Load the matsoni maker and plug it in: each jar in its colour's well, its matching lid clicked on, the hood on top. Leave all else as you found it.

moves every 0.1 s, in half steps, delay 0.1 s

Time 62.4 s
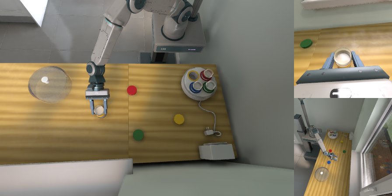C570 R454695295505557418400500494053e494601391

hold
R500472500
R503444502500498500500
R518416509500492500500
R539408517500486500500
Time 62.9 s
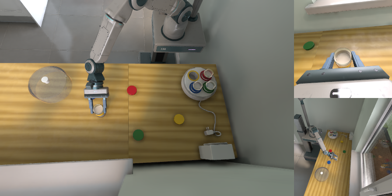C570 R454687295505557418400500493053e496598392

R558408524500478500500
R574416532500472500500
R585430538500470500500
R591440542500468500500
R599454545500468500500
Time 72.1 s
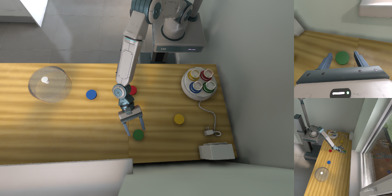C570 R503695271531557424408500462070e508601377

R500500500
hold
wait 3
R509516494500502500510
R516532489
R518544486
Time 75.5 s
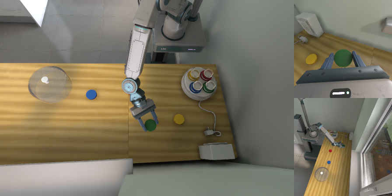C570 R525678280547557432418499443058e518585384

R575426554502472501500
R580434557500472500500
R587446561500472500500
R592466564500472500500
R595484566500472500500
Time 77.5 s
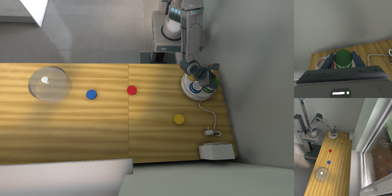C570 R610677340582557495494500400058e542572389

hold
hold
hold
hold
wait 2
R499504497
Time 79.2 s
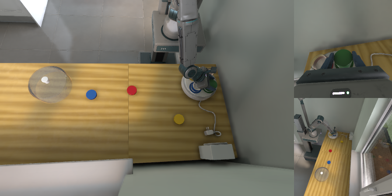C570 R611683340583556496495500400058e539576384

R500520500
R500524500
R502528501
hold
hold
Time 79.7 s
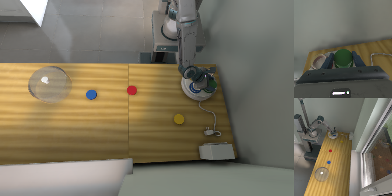C570 R610684340583555496496499400059e538577383

hold
hold
R503512499
R503508499
R502500501
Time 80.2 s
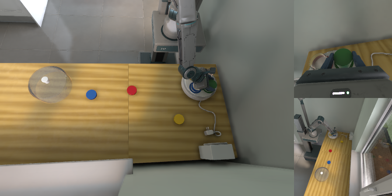C570 R611684340583556496496500400058e538577382

R502494501
R502492501
hold
hold
hold
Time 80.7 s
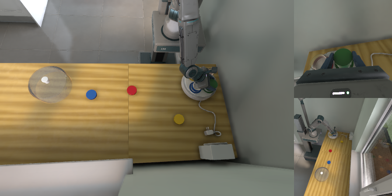C570 R611683340582557496495499400058e540576384

R498502499
R498506499
hold
R500502500
hold
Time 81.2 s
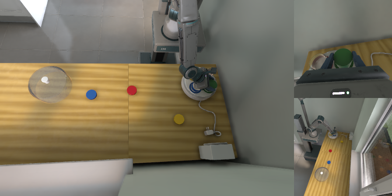C570 R611684340582557496495500400058e539577383

hold
R499500502500500500512
hold
R500500500
hold
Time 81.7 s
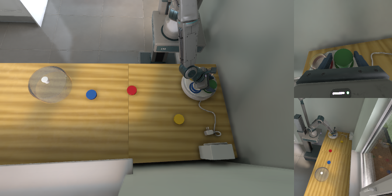C570 R611684340582557496495500400070e539576383

hold
hold
R497474501
R494444499500504500500
R472422492500512500500
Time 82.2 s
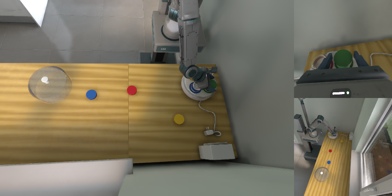C570 R610681339582557496495500400070e540575384

R448418485502522501500
R423424476502530501500
R413436474502534501500
R401456469500534500500
R393474467500534500500
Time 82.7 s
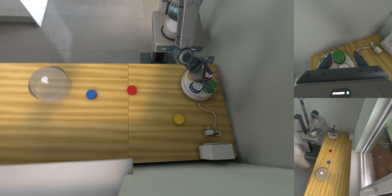C570 R591662334577558475469500405070e544562407

R387490465502534501500
R386496467502534501500
R387500470502534501500
R385500473499536502500
R383500479499536502500
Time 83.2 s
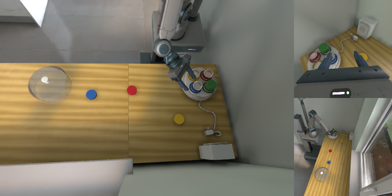C570 R562660326566559453442501419070e540562412

R384502489502534501500
R387516503502534501500
R392532515501536503500
R398548524499536502500e464510506
R403558524502534501500
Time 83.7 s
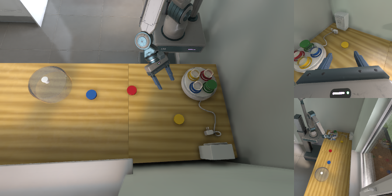C570 R536665328550560437421500438070e536562414

R405566521502534501500
R407568520502534501500
R406570522501534503500
R406568522499534502500
R411566522499534502500
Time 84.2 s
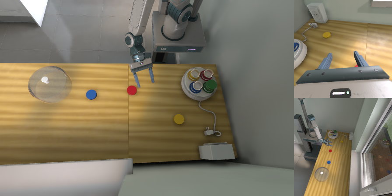C570 R512682334529561426407500464070e523568411

R419560520502530501500
R438546516502522501500
R458530511502516501500
R478514505
hold
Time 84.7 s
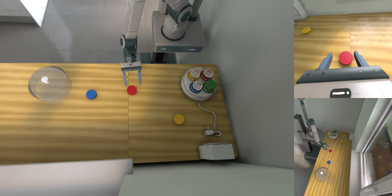C570 R496694339512561422401500484070e511576407

R500500500
hold
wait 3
R498518492500500500510
R496536483
R497550479
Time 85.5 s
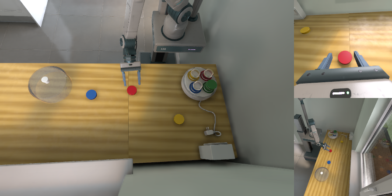C570 R496695338512561422401500484070e510576406

R498548480
R501538484
R502528489
R501514494
hold
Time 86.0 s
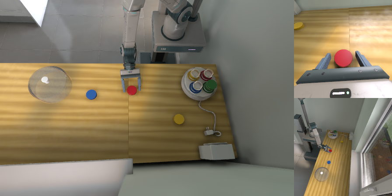C570 R496705334512562422401500484080e504585399

hold
R500500500499502502460
R500498500499502502460
R498498499500500500460
R498498499500500500490
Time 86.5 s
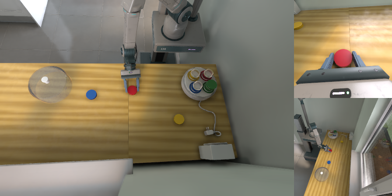C570 R496706334512561422401499485058e504585399

R500498500500500500490
R502498501500500500490
R500500500
hold
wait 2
R504472500500498500500
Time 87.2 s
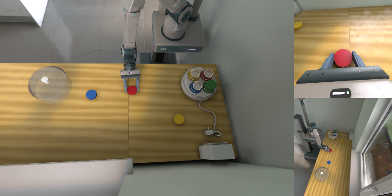C570 R496706333512561422401500485058e504585399

R513442501500496500500
R540420504500486500500e546442543
R567418506500474500500
R582416508500468500500
R589416508500466500500
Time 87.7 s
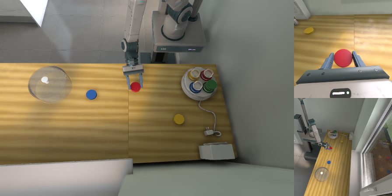C570 R505690334521561424404499473058e516572408

R594418509501464498500
R591420509501464498500
R590420511500464500500
R594422511500464500500
R601432511500464500500
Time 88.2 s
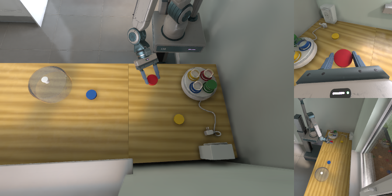C570 R528669336543561434417499445058e535561418

R608448513501464498500
R612470517501464498500
R616488522500464500500
R618498530500466500500
R616500537500466500500
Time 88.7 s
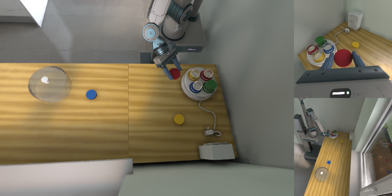C570 R556659340561562451438499422058e546558422

R616502541500466500500
R613504542500466500500
R612512543501464498500
R610524542501464498500
R605540539501464498500
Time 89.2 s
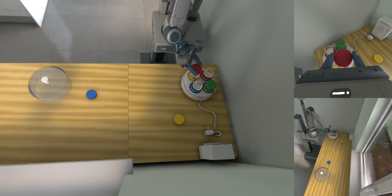C570 R583660349572562469461499408058e551557423

R597554537500466500500e478518437
R587562535500468500500
R573562531500472500500
R548556521500480500500
R523544509
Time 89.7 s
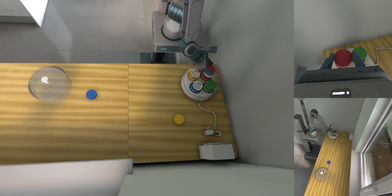C570 R607674358578562492490500400058e547562406

R505524503
hold
R500500500
hold
hold
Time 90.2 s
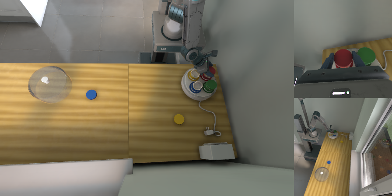C570 R610680360579562495494500400058e544566399

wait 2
R500506500
R500510500
R500512500
R500512500
R500512500
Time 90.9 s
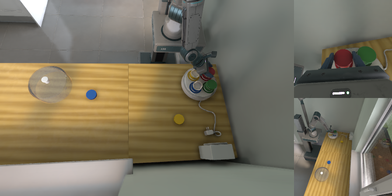C570 R610682360579562495494500400058e543567397

R500512500
R500508500
hold
hold
R500510500
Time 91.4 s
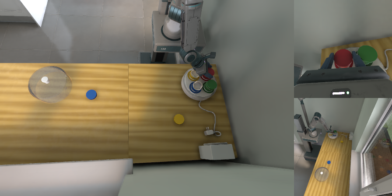C570 R610683360579561495494500400058e542568395

R500516500
R498522499
R498526499
hold
R501518498
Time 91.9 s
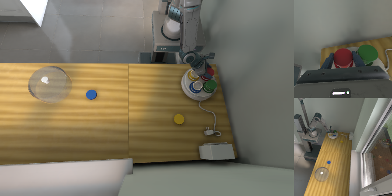C570 R609684360580560495494500400059e541569393

hold
hold
R501522498
R501528498
hold
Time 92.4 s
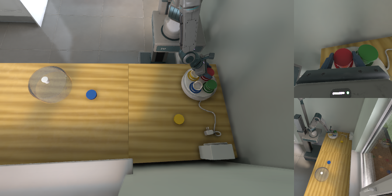C570 R610685360580560495495500400059e541570392

hold
R501518498
hold
hold
R501512498
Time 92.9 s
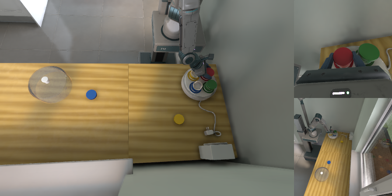C570 R609686360580560496495500400058e541571391

R501508498
R501500498
R500494500
R500492500
hold
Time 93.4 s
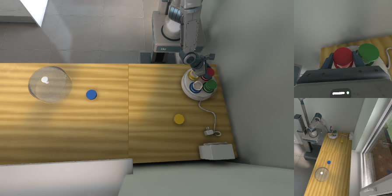C570 R610685360578562496494500400058e542570393

hold
hold
R500504500
R500506500
R500506500
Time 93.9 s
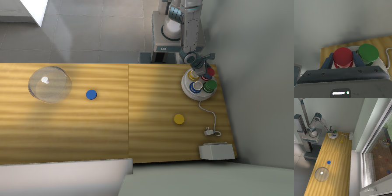C570 R610686359579562496494500400058e542570393

hold
hold
R500500500500500500512
hold
hold
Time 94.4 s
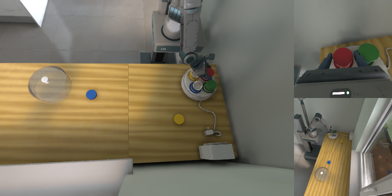C570 R610686360579561495494500400070e541570392

hold
hold
hold
R497472501
R491442499500502500500
R468418494500510500500
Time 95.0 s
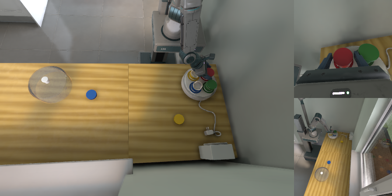C570 R609684359579562495494500400070e542569394

R442414488500520500500
R417420482498526499500
R404434480498530499500
R393456476500532500500
R385474476500532500500
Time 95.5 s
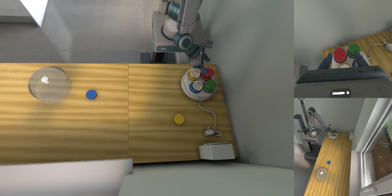C570 R594664356577561481476499403070e551558420

R382488474499530497500
R380496473498530499500
R379500475500530500500
R381502476500530500500
R379502475500530500500
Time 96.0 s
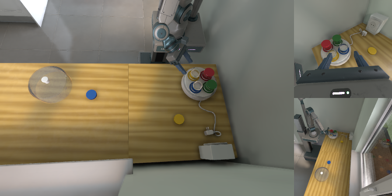C570 R564661350569561460451499413070e548557424

R379500475498530499500
R378500476498530499500
R378500476500530500500e457510494
R379500475500530500500
R380498477500530500500
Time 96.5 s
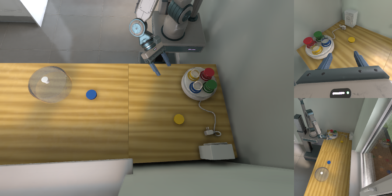C570 R533661344557560443430499429070e538560422

R380500477497530501500
R378500476497530501500
R378500476500530500500
R380502477500530500500
R383512477498532499500
